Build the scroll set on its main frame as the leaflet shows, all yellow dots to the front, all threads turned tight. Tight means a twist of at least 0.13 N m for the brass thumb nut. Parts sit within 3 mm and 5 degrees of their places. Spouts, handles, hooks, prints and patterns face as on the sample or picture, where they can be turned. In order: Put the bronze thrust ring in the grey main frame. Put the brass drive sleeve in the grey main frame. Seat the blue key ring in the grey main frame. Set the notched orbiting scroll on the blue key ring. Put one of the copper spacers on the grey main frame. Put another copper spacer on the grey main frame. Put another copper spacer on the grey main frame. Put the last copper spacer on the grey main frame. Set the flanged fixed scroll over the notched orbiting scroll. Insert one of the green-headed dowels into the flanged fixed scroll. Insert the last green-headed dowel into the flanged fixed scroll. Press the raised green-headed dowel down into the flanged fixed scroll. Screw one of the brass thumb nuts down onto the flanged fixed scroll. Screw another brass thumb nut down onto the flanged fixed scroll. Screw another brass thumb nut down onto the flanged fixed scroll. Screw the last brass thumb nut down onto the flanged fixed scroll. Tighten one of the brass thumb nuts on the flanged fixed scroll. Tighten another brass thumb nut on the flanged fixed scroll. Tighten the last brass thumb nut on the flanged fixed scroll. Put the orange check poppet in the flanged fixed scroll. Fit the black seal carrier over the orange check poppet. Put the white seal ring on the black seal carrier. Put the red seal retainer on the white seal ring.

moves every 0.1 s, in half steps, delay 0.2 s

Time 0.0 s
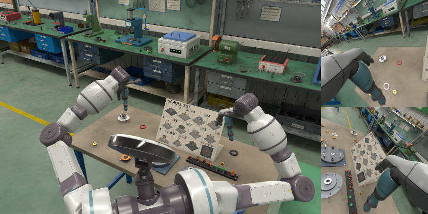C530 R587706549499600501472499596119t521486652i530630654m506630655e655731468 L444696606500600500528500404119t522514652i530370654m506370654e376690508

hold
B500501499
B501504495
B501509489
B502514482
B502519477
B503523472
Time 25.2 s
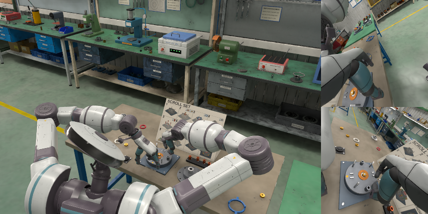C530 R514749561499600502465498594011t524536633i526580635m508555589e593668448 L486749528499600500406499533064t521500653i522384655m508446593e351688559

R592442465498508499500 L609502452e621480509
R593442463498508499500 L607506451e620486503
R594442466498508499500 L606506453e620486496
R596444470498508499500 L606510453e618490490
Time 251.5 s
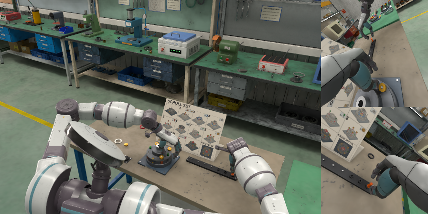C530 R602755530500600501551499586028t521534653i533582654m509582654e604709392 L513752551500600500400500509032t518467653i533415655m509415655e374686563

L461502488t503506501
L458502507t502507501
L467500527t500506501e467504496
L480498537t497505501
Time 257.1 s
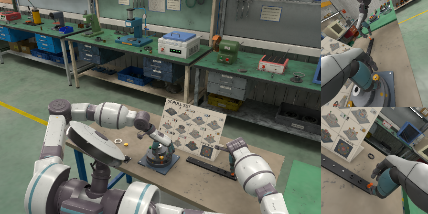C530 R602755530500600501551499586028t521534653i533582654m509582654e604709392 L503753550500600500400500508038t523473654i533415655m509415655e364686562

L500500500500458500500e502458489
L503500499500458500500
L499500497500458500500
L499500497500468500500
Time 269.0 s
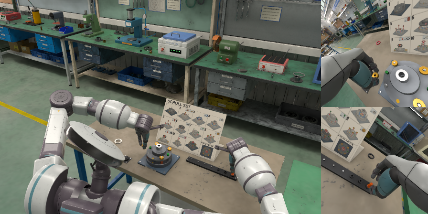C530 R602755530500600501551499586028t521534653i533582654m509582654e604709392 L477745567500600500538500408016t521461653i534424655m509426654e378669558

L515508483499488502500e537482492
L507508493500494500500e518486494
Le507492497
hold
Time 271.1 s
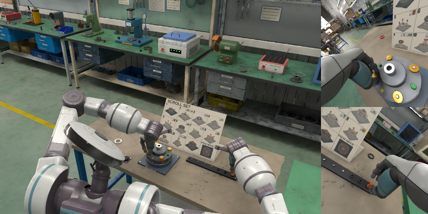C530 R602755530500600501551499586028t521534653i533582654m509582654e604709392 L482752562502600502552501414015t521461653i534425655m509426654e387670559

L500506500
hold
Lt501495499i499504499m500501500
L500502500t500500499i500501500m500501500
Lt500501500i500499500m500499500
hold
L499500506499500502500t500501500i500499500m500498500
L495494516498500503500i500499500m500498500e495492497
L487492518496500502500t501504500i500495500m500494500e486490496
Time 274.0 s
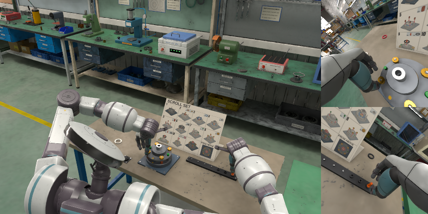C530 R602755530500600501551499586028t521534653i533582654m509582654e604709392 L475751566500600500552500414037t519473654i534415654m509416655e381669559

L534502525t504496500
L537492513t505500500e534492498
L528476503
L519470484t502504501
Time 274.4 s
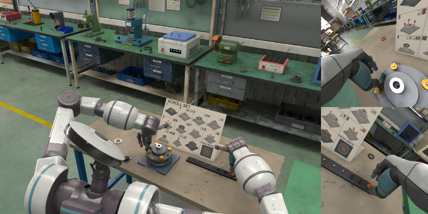C530 R602755530500600501551499586028t521534653i533582654m509582654e604709392 L478752572499600499552500414028t520463652i534415654m509416655e381671559

L516482456t499504501
L508504449
L498524466
L482530487
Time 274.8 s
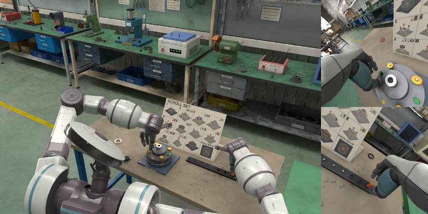C530 R602755530500600501551499586028t521534653i533582654m509582654e604709392 L482748567500600500552500414032t523468653i534415654m509416655e386668558

L467520496e474500500
L461506506t499498499e463496499
L463500522e461500499
L476500535t499494499e471506501
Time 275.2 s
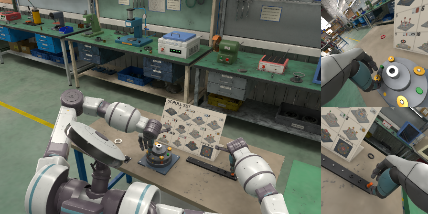C530 R602755530500600501551499586028t521534653i533582654m509582654e604709392 L478752564500600500552500414038t521474654i534415654m509416655e383669559

L497500543t501493499e487504502
L518500539t503493499e508504502
L533502527t505496500e527504502
L537492513t507499501
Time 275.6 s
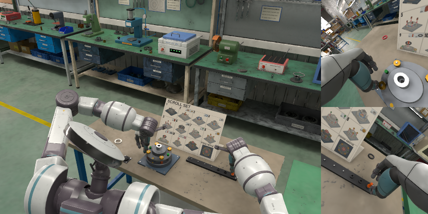C530 R602754530500600501551499586028t521534653i533582654m509582654e604709392 L475752570500600499551500414032t517468653i534415654m509416655e379670559

L530476504t505502501
L519470484t503503501
L514482457t499504500
L508504449
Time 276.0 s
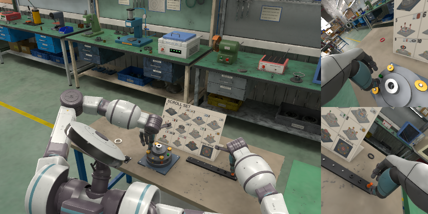C530 R602755530500600501551499586028t521534653i533582654m509582654e604709392 L481749573499600500552500414030t523465653i534415654m509416655e384670559

L498524466t498502500e509502501
L481530486
L467518496
L461510506
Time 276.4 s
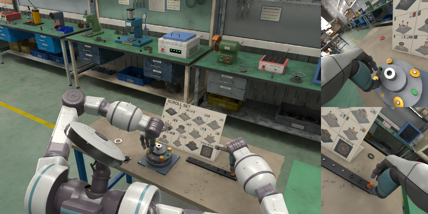C530 R602755530500600501551499586028t521534653i533582654m509582654e604709392 L481751564500600500552500414034t523470653i534415654m509416655e386669558

L463506522t499497500
L478504536t500495500
L497502543t502494499
L516500538t504494499e509502501
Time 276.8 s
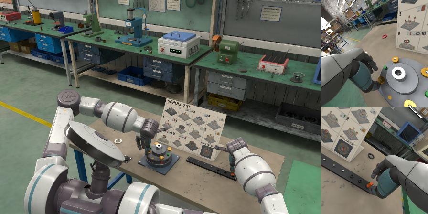C530 R602755530500600501551499586028t521534653i533582654m509582654e604709392 L475752566500600500552500414037t519473654i534415654m509416655e381670559

L533500527e528500501
L538490514t507500501e534492498
L530474504t505502501
L519470484t503503501
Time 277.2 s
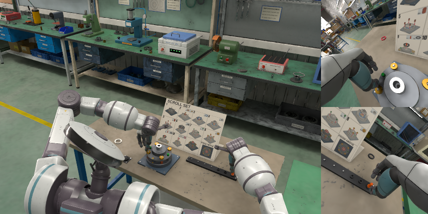C530 R602755530500600501551499586028t521534653i533582654m509582654e604709392 L478752573499600499552500414028t520464652i534415654m509416655e381671559

L516482456t499503500
L508504449t498503500
L499524467
L482530487e488510504
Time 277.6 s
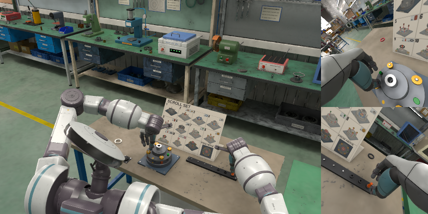C530 R602755530500600501551499586028t521534653i533582654m509582654e604709392 L482748567500600500552500414032t523467653i534415654m509416655e386668558

L467518496t499500500e471500501
L459504505
L461500521
L476502535t500494499
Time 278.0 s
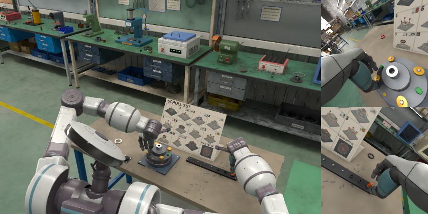C530 R602755530500600501551499586028t521534653i533582654m509582654e604709392 L479752564500600500552500414038t522473654i534415654m509416655e385669559

L497502543t501493499
L518502539t503494500
L533500527t504496500
L538492514t507500501
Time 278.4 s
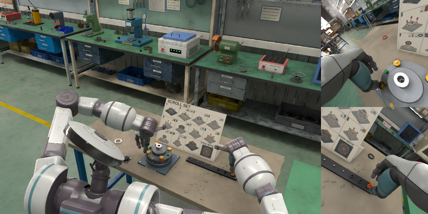C530 R602755530500600501551499586028t521534653i533582654m509582654e604709392 L475752570500600499552500414032t517468652i534415654m509415655e379670559

L530476504e525484494
L516472500t503503501
L503480499t500503500
Lt498503500
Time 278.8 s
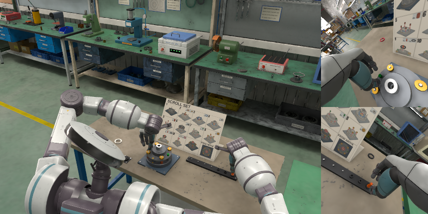C530 R602755530500600501551499586028t521534653i533582654m509582654e604709392 L481749573499600500552500414030t523465653i534415654m509416655e384670559

hold
hold
L509500470
L512502446
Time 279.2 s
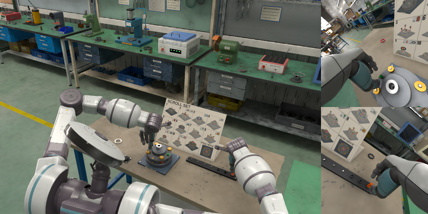C530 R602755530500600501551499586028t521534653i533582654m509582654e604709392 L481748573500600500552500414033t522468653i534415654m509416655e384669558

L505516449
L491528476e501506503
L474526493
L462510500
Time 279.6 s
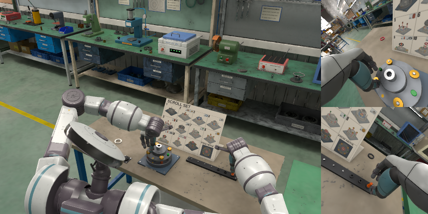C530 R602755530500600501551499586028t521534653i533582654m509582654e604709392 L482751564499600500552500414033t522468653i534415654m509415655e387669559

L461504514
L468500530t500495499
L487500541t501493499
L506502544t503492499e497502501
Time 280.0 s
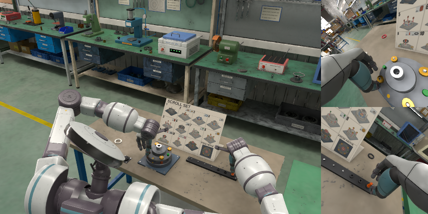C530 R602755530500600501551499586028t521534653i533582654m509582654e604709392 L476752565500600500552500414038t519474654i534415654m509415655e382670559

L527502533t505493500e521500501
L539498521t506497500e532500501
L535484508t506500501e530490497
L522472499500498500500t504503501
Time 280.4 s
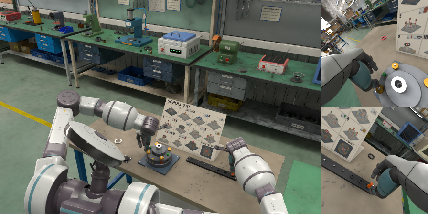C530 R602755530500600501551499586028t521534653i533582654m509582654e604709392 L477752572500600499552500414029t520464652i534415654m509415655e380671559

L509472485500488500500t500504501
L505488473500476500500t498503500
L506498466502470501500e540476489
L506500466502470501500e544464482
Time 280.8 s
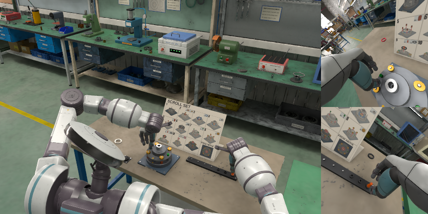C530 R602755530500600501551499586028t521534653i533582654m509582654e604709392 L481748571499600499556500417031t524467653i534415654m509415655e385668558

L508498465500470500500t499501500e541468483
L505502465500470500500e536488491
L501518479500480500500
L500532493499492502500
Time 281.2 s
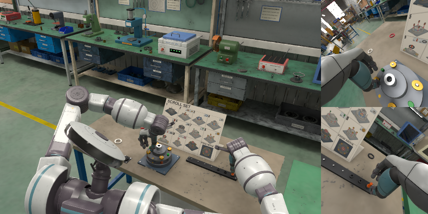C530 R602755530500600501551499586028t521534653i533582654m509582654e604709392 L483748563500600500574500433033t521468653i534415654m509415655e395663556

L499528502
hold
hold
Lt501500500
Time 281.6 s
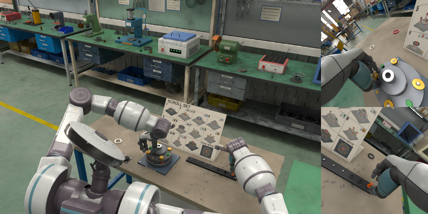C530 R602755530500600501551499586028t521534653i533582654m509582654e604709392 L483753562499600500577501436033t520469653i534415654m509415655e397666556

hold
L502502501t501496500i500503500m500504500
Lt501495500i500504500m500505500
L501502498501500498500i500504500m500505500
Lt501496500i500504500m500505500
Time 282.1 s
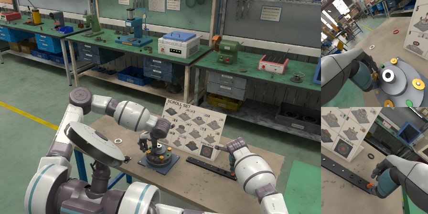C530 R602755530500600501551499586028t521534653i533582654m509582654e604709392 L483752562499600500577500436032t521468653i534416654m509416655e397666556

Lt501496500i500504500m500505500
Lt501496500i500504500m500505500
Lt500496500i500505500m500500499
Lt500496500i500505500
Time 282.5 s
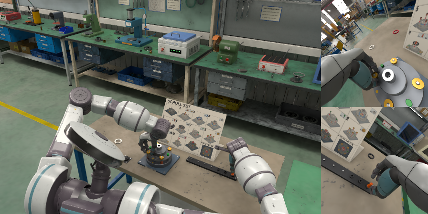C530 R602755530500600501551499586028t521534653i533582654m509582654e604709392 L483753562500600500577500436021t521463653i534421654m509422655e397666557

L500500500500508500500t501494498i499502499m499505498
L500500500500522500500t502483494i498507497m499512496
L500500500500540500500t503477492i498511496m499514495
L500500500498556499500t503476492i498512496m499513495e459490498
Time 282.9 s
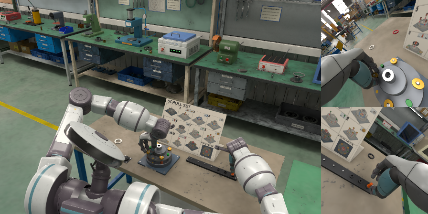C530 R602755530500600501551499586028t521534653i533582654m509582654e604709392 L483753562500600500575500434017t521461653i534424655m509423654e396666557

L500500500498568499500t503474490i498512495m499514494
L502498501501572498500t502471488i498513495m499514494
L502498501501570498500t500472489e429500501
L501498503501566498500t498479492i498510497m500510496
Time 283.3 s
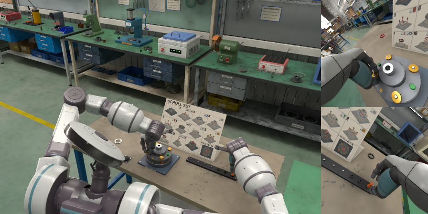C530 R602755530500600501551499586028t521534653i533582654m509582654e604709392 L483753562499600499542500409012t524458652i533425654m508427654e385665557

L503498502499550497500t498475490i498512496m501511495
L503498502499526497500t497472488i498514495m500512494
Lt497470487i498515494m500513494
Lt495471488
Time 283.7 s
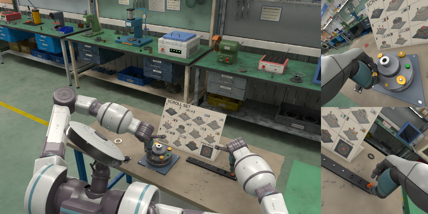C530 R602755530500600501551499586028t521534653i533582654m509582654e604709392 L482753562499600500505500400011t526458652i533425654m508428653e376666557

Lm500512495
Lt496478491i498511496m500509496
Lt498492498i499504499m500503499
Lt501500500i500499500m500499500
L506496501500496500500t500501500
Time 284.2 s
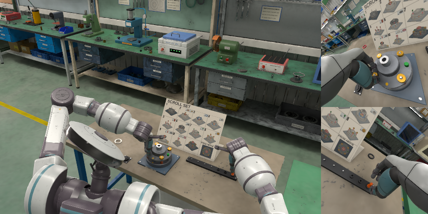C530 R602755530500600501551499586028t521534653i533582654m509582654e604709392 L482753562500600500502500400012t526459653i533424654m507428654e374666557

L504498500500488500500i500499500m500499500
L504498500500478500500t499500500i500499500m500499500e527490498
L504498500500464500500t500502499i500497500m500497499
L504498500500440500500t500503499i500496500m500496499e565490498
L502502501500416500500i500498500
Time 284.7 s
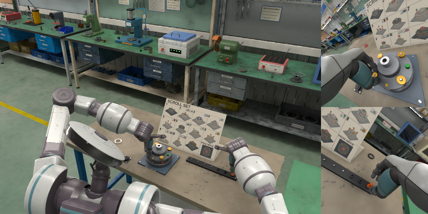C530 R602755530500600501551499586028t521534653i533582654m509582654e604709392 L483752562500600500512500401016t526461653i533423654m507425654e379665557

L502502501499404502500t500501500i500501500e591502497
L502502501499406502500t499501500i500501500m501498500e582494492
L501500498501438503500t498501501m501498501
hold
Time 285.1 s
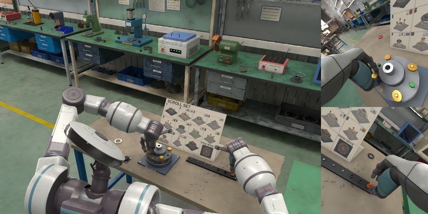C530 R602755530500600501551499586028t521534653i533582654m509582654e604709392 L483753562501600500556499417022t526463652i533420654m507422653e390665557

hold
hold
L501500503t503499500
L501500503499498502500t499498501i500501501m501502501
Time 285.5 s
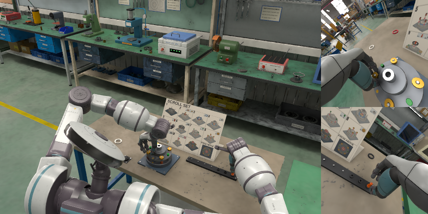C530 R602755530500600501551499586028t521534653i533582654m509582654e604709392 L483752562500600500576500435024t522465653i533421654m508420654e397664556

L501502503499496502500t499496501i500503501m501504501
Lt499495500m501504500
L499502502t500494500i500506500m500501500
Lt501494500i500506500
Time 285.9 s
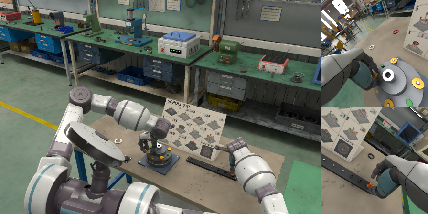C530 R602755530500600501551499586028t521534653i533582654m509582654e604709392 L483752562499600500577500436022t521464654i534422655m509421655e397664556

Lt501498499i500501499m500502499
Lt502486495i499506497m500508497
Lt503476491i498511495m499512495
L501500503500506500500t503475491i498512496m499512495e497494498
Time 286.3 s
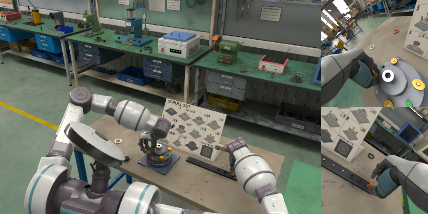C530 R602755530500600501551499586028t521534653i533582654m509582654e604709392 L483753562499600500577500436017t521461654i534425655m509423655e397664556

L501500503500520500500t503475491i498512496e488490497
L499498502500532500500t503472490i497513496m500512495
L499498502500538500500t503469488i497515495m500514494
L501500503501538498500t502467487i497517494
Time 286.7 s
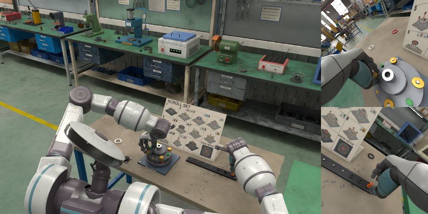C530 R602755530500600501551499586028t521534653i533582654m509582654e604709392 L483753562499600499574500432013t522459653i534426654m508425654e397663556

L501500503501538498500t501467486
L501498503500538500500e468494499
L501500503500538500500
L501500503498538499500
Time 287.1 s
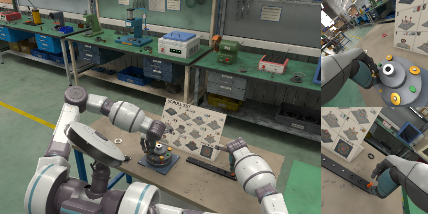C530 R602755530500600501551499586028t521534653i533582654m509582654e604709392 L482753562499600500552500414013t524459653i534426655m508426654e389663556

L501498503499538497500
L502500504501536498500t497467486e462498500
L503500502500536500500
L501500503500534500500
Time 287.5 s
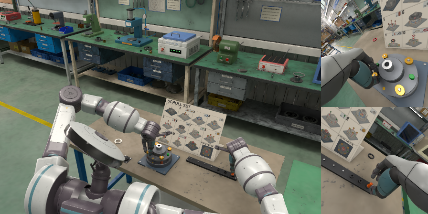C530 R602755530500600501551499586028t521534653i533582654m509582654e604709392 L482753562499600499529500404013t526459653i534426655m508426654e382663556

L499500502498532499500t495467486i497513495
L499500502499524497500
L501500503500514500500
L501500503500506500500
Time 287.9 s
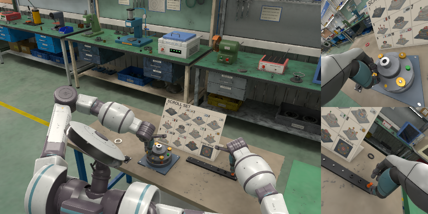C530 R602755530500600501551499586028t521534653i533582654m509582654e604709392 L483753562499600499509500400012t526459653i533428654m508426654e378663556

Lt493467486
hold
Lt496475491i499511496m500510496
L501498503t498491498i500504499m500503499
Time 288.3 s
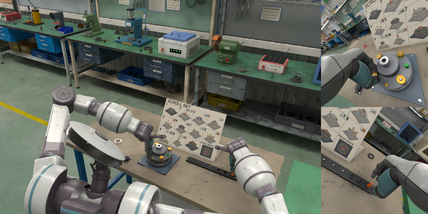C530 R602755530500600501551499586028t521534653i533582654m509582654e604709392 L483753562499600499504499400012t526459653i533427654m508426654e375664556

Lt500501500i500499500m500499500
L502498501500498500500
L502498501500492500500i499499500m500499500e511494497
L500498500500480500500t499500500i500498500m500499500e524490496
L500500500500468500500t499502499i500496500m500497500
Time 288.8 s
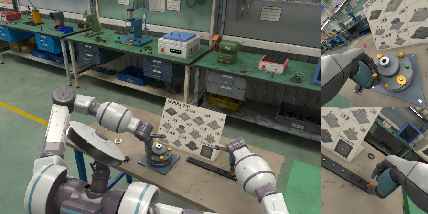C530 R602755530500600501551499586028t521534653i533582654m509582654e604709392 L483753562500600499507499400016t527462654i533426654m508425654e376664556

L500500500502444501500t497504499i500493500m500493500
L500500500501420503500t495504499i500493500m501493500e581496498
L503500499501408503500t496502500i501496500m501497500
L503500499501410503500i501499500e578502496
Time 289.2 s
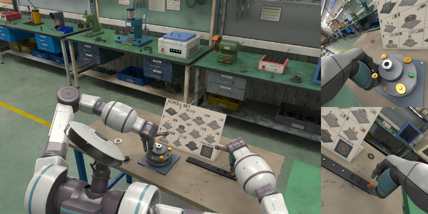C530 R602755530500600501551499586028t521534653i533582654m509582654e604709392 L482752562500600500535499406024t526465653i533421654m508420654e382663556

L501502498501442503500t499500500
L500500500501476503500
Lt500499500
hold
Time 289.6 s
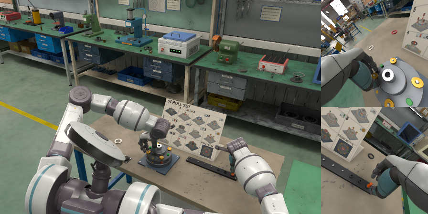C530 R602755530500600501551499586028t521534653i533582654m509582654e604709392 L483752562500600500576500435027t521466653i534418654m509419654e396663555

hold
hold
L500500500498498499500i500501500m500501500
L498502499499498497500t501496500i500504500m500504500
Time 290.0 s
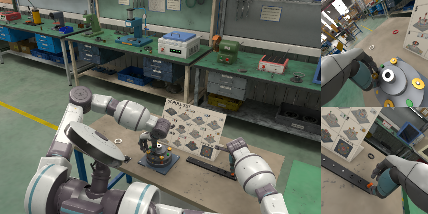C530 R602755530500600501551499586028t521534653i533582654m509582654e604709392 L483752562499600500576501435027t521465653i534418654m509419654e397663555

Li500504500
Li500505500m500504500
Lt500497500i500505500m500504500
Lt500497500i500505500m500504500
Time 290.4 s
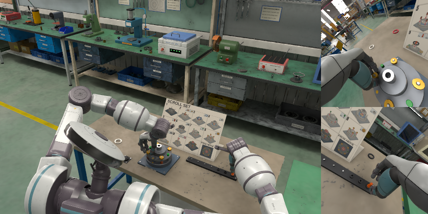C530 R602755530500600501551499586028t521534653i533582654m509582654e604709392 L483753562500600500576500436020t521462653i534422654m509422654e397664556

Lt500496500i500499500m500499500
L500500500500502500500t502490497i499505498m499505498
L501500498500514500500t503477492i498511496m499511495
L500500500500530500500t504468487i497517494m499516493
L500500500500548500500t503475491i498513496m499513495
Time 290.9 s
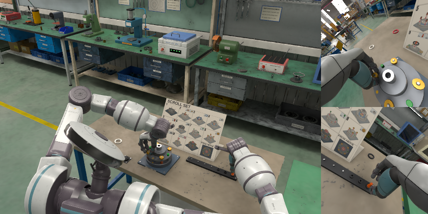C530 R602755530500600501551499586028t521534653i533582654m509582654e604709392 L483753562500600500576500435016t521460653i534424655m509423654e397664556

L499498502500564500500t502479493i498512496m500511496e448492501
L499498502501572498500t500476491i498514495m500511495
L502500501499572497500t499472489i497516494m500511495e427496500
L503500502499568497500t497468487i497518493m500511494
